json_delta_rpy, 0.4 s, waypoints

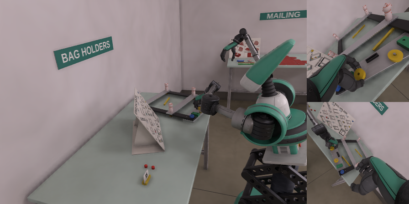R 475 -522 355, 0 1 -100, 83 56 1, 45, tips 15 17 124, 21 76 125, 4 76 125, -13 77 122, -28 79 109. L 564 -204 58, 2 -2 -100, -100 0 -2, 31, tips 15 -23 124, 24 -70 125, 6 -70 125, -10 -43 56, -22 -42 51. Base. Camera -30 1179 753, 55 -74 -39, -82 -57 -8

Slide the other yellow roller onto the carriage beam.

{"right": {"position": {"x": -0.2, "y": 0.1, "z": 0.1}}, "left": {"position": {"x": 0.1, "y": -0.1, "z": -10.9}, "grip": 0.17, "thumb": {"thumb_x": 1.7, "thumb_y": -16.1, "thumb_z": -4.0}, "index": {"index_x": -1.4, "index_y": 8.2, "index_z": -2.0}, "middle": {"middle_x": -0.1, "middle_y": 7.1, "middle_z": -2.1}, "ring": {"ring_x": -0.5, "ring_y": 0.4, "ring_z": -0.4}, "little": {"little_x": 0.4, "little_y": 0.0, "little_z": -0.1}}, "base": {"forward": -0.1, "left": 0.0, "turn_left": 0.0}}
